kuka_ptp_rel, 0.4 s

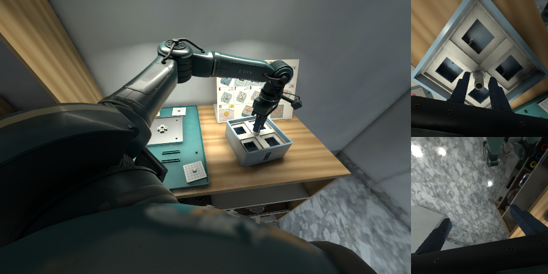R joints -4 118 34 124 -50 96 -134, 295 -294 320, 0 0 -100, 0 100 0, 110. L joints 98 33 -105 79 -81 82 -46, 545 188 114, 0 0 -100, -100 1 0, 35. Torso joints 354. Base. Head 43 46. Camera 88 56 484, 51 48 -71, 69 -73 0

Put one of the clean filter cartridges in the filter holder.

L: PTP_REL {A1 4.56, A2 9.58, A3 1.05, A4 7.70, A5 0.23, A6 4.89, A7 -1.79}
